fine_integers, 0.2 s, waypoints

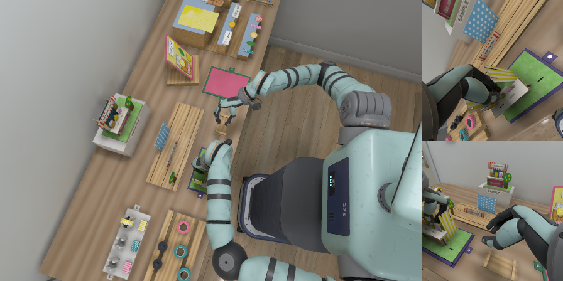R 419 -241 964, 10 64 -77, 99 -15 0, 15, tips 13 25 104, 18 54 105, 4 53 105. L 457 -57 909, -28 24 -93, -95 7 30, 0, tips 13 -33 104, 18 -44 105, 3 -46 105. Base. Camera 415 85 1809, 4 -28 -96, -99 -15 0
41915,-24087,96435,-19688,-16913,-7171,1543,1281,2542,10417,1815,5361,10523,381,5328,10502,45699,-5730,90924,20360,-22585,-5759,0,1275,-3319,10443,1813,-4383,10542,317,-4645,10462,0,0,0

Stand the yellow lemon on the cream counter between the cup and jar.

41896,-24065,96446,-19697,-16932,-7162,1573,1284,2441,10463,1814,5373,10523,384,5299,10555,44971,-5593,91124,22020,-23653,-2587,0,1363,-3838,10225,1766,-4040,10502,309,-4563,10448,-12,-12,-1
